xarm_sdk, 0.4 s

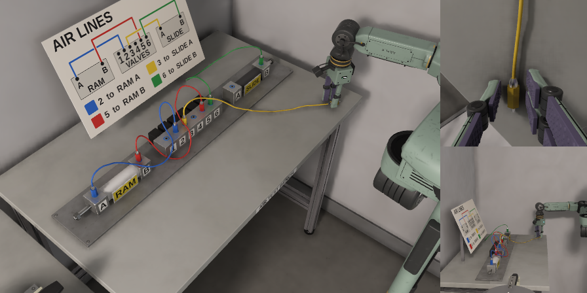R 595 -278 846, 0 0 -100, 84 -54 -1, 28. Base. Camera 43 858 1879, 47 -51 -72, -73 -68 0
arm.set_servo_cartesian([595.1, -277.9, 845.5, -179.7, 0.0, 57.4])
arm.set_gripper_position(200)
base.move(0.0, 0.0, 0.0)

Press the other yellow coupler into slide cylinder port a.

arm.set_servo_cartesian([595.1, -277.9, 839.5, -179.7, 0.1, 57.2])
arm.set_gripper_position(2)
